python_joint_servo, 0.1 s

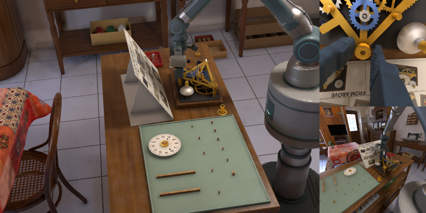R joints 14 37 103 9 42 -16, 569 -104 103, 1 10 -99, 7 99 10, 31. Torso joints 165. Base. Camera 555 1607 1242, 5 -79 -61, -100 -3 -5
arm.servo_j([0.236, 0.646, 1.790, 0.152, 0.725, -0.283])
arm.gripper.move(0.031)
torso.move(0.165)
base.move(0.000, 0.000, 0.000)

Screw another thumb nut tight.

arm.servo_j([0.232, 0.654, 1.773, 0.116, 0.777, -0.748])
arm.gripper.move(0.030)
